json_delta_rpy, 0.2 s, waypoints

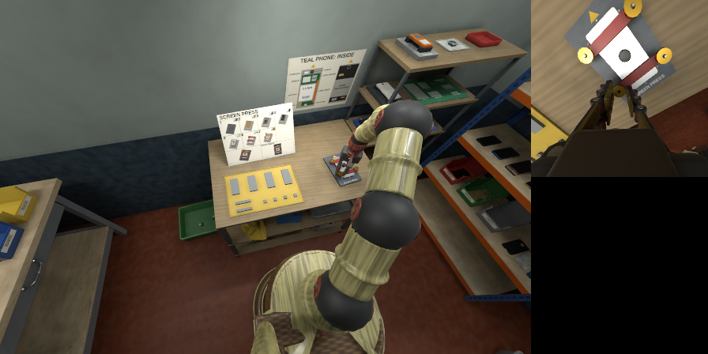R 604 -302 64, 0 0 -100, -44 -90 0, 24. Base. Camera 50 179 967, 53 -6 -85, -11 -99 0

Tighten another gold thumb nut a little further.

{"arm": {"position": {"x": -2.0, "y": 1.5, "z": 0.3}, "rotation": {"roll": 0.0, "pitch": 0.1, "yaw": -29.5}, "grip": 0.11}, "base": {"forward": 0.1, "left": 0.0, "turn_left": 0.0}}
